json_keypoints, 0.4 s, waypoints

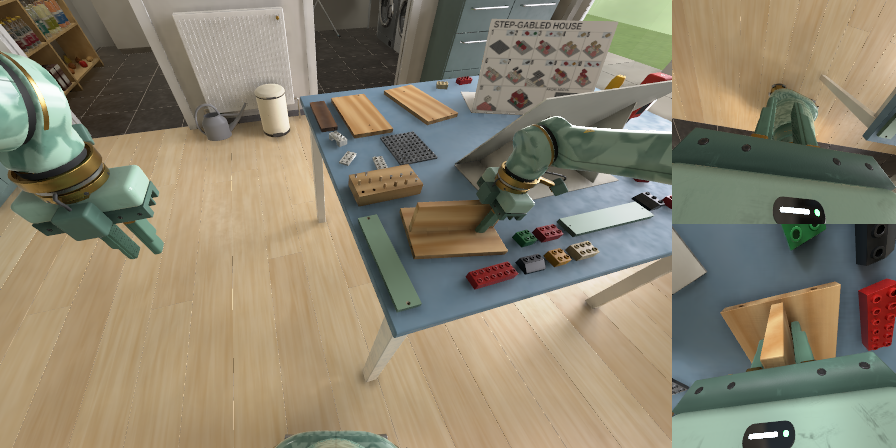R 571 -337 29, 0 9 -100, -100 -6 -1, 22. L 399 279 181, 1 0 -100, 25 -97 0, 22. Base. Head 0 50. Camera 189 0 482, 64 0 -77, 0 -100 0
{"right": {"points": [570.5, -347.1, 149.0, 591.8, -335.4, 29.6, 550.3, -337.9, 29.2]}, "left": {"points": [397.7, 279.4, 300.7, 404.1, 258.9, 180.8, 393.4, 299.6, 180.6]}, "base": [0.0, 0.0, 0.000], "head": [-0.001, 0.874]}

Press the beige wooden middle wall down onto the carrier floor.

{"right": {"points": [566.5, -261.5, 158.1, 587.9, -262.3, 38.3, 546.4, -264.9, 38.1]}, "left": {"points": [398.3, 279.5, 301.2, 404.7, 259.0, 181.3, 394.0, 299.7, 181.1]}, "base": [0.2, 0.0, 0.000]}
